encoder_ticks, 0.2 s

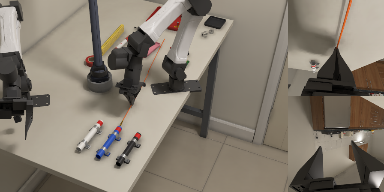R joints 3 -45 164 -10 91 -10, 355 -298 910, 95 2 -31, -8 98 -18, 75. L joints 68 -19 143 38 104 37, 152 109 822, 33 -19 -93, 49 87 0, 1. Camera 1327 -48 1836, -76 13 -64, 17 99 1
2080,1532,3911,1930,3088,1931,75,2825,1831,3678,2481,3228,2468,1

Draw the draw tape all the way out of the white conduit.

2080,1532,3911,1930,3088,1931,75,2801,1836,3677,2473,3223,2445,0
